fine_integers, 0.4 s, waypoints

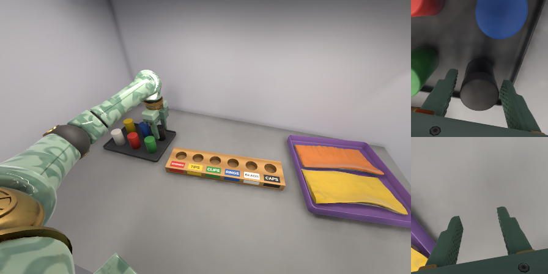R 433 -271 908, 1 -1 -100, -99 -14 -1, 45. L 537 486 847, 0 0 -100, 97 24 0, 54. Base. Head 32 41. Camera 178 44 1288, 64 39 -66, 52 -85 0
43336,-27082,90777,23741,-20538,168,4452,53661,48575,84716,19371,24671,-29,5410,0,0,0,5500,7224

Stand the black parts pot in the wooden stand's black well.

43346,-27045,90805,23742,-20538,168,4452,53659,48605,84803,19311,24643,126,4811,-1,39,-3,5481,7232
